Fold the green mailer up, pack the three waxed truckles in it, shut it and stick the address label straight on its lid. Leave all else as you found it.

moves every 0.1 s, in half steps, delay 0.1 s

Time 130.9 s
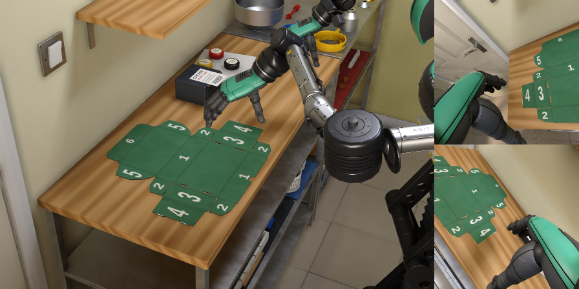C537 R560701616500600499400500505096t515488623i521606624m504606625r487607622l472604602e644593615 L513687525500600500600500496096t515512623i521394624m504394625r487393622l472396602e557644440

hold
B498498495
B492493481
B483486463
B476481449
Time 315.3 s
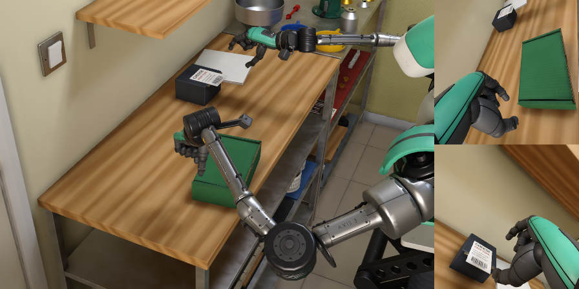C537 R522714649445579527430439536038t515510624i515583625m506544575r490540567l479539559e651690628 L492722527500600500523500403018t515477625i515430625m507457574r490460566l479461560e536702436

R489556505515500529500t500505500i500495500
R488562503515498531500t500504500i500495500
R487558504515498529500
R488556508514500527500t500504500i500496500
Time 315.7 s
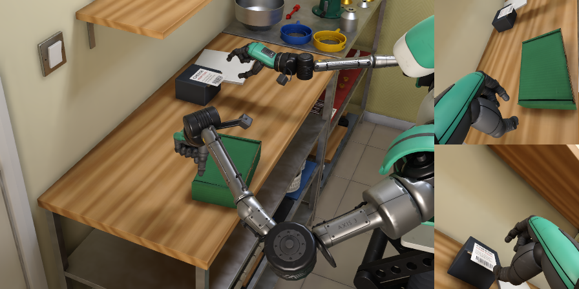C537 R519725650431563534444422529029t515516624i515576625m506544575r490540567l479539559e651704624 L492722527500600500523500403018t515477625i515430625m507457574r490460566l479461560e536702436

R488554510514502527500t500504500i500496500e475572455
R480546512513500523500t500504500i500496500
R465530514509498518500t500504500i500496500
R457520516506500513500t500504500i500496500
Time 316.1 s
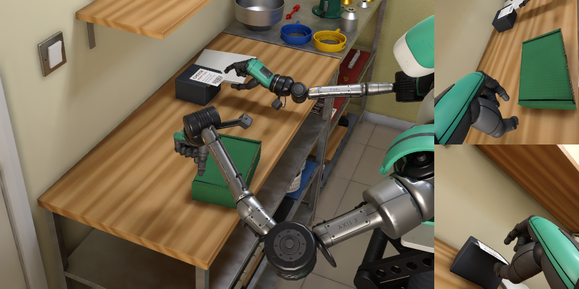C537 R516735653420545540459411520022t515520624i515571625m506544575r490540567l479539559e645719615 L492722527500600500523500403018t515477625i515430625m507457574r490460566l479461560e536701436

R457510518505500511500t500504500i500496500
R468506513t500504500i500496500
Rt500504500i500496500
Rt500504500i500496500
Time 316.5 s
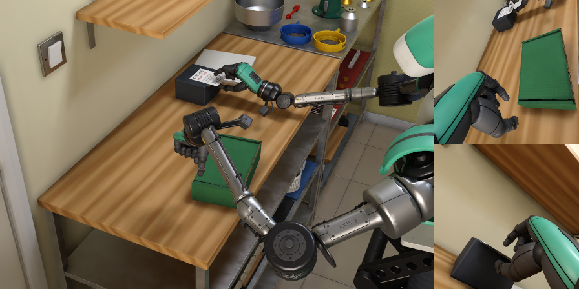C537 R507738657417538541466407517016t515525624i515567625m506544575r490540567l479539559e633719612 L491722527500600500524500403018t515477625i515430625m507457574r490460566l479461560e536701436

Rt500504500i500496500
Rt499505500i500496500
Rt499505500i500495500
Rt499504500i500495500
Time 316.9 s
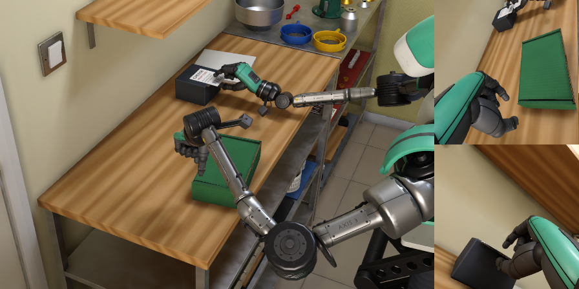C537 R507738657417538541466407517008t515529624i516562625m506544575r490540567l479539559e632719612 L492722527500600500523500403018t515477625i515430625m507457574r490460566l479461560e536701436

Rt500505500i500495500
Rt500505500i500495500
Rt500505500i500495500
Rt500505500i501495500
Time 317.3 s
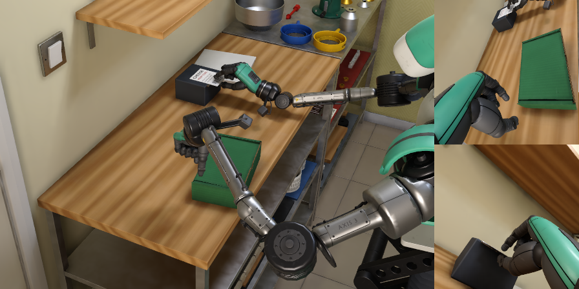C537 R507738657417538541466407517000t515535625i516556626m506544575r490540567l479539559e632719612 L492722527500600500523500403018t515477625i515430625m507457574r490460566l479461560e536701436

Rt500505500
Rt500505500
R510496497t501504498i501494498m500500499r500500499
R524490489t501509496i502488496m500500497r500500497l500500498
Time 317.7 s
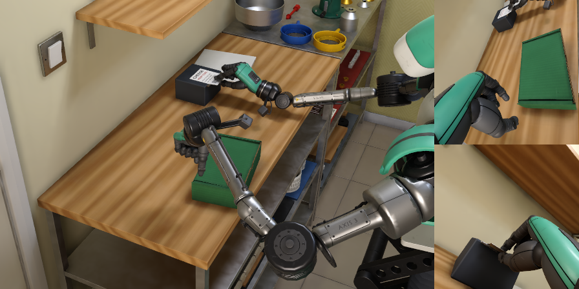C537 R507738657417538541466407517000t515539625i517554626m506544575r490540567l479539559e633719612 L492722527500600500523500403018t515477625i515430625m507457574r490460566l479461560e536701436

R539484483502500501500t502514494i503483493l501500497
R548478478t501514495i502485494m500500497r500500497e556494515
R546474479i501485494m500500497r500500497l501501497e557490517
R541470478498500499500m500500497r500500497e556488515
